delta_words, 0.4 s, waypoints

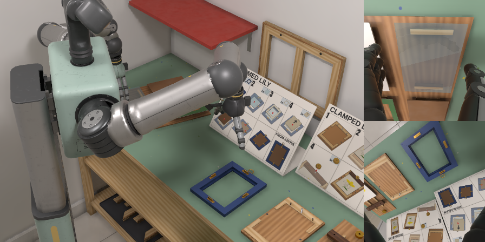R 162 1137 1433, 0 100 0, -25 0 97, 126, tips 0 -103 125, 23 101 129, 0 101 129, -23 101 129. L -296 1367 2024, 2 100 -3, -32 3 95, 126, tips 0 75 145, 23 -73 147, 0 -73 147, -23 -73 147. Base. Camera 1443, 0 61 80, 100 1 0

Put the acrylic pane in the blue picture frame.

R right 1 tipaway 0t500501500i500501499m500501499r500501499 L left 15 down 5 away 6 ccw 4 tipleft 1t500500500i500500500m500500500r500500500 B500500500
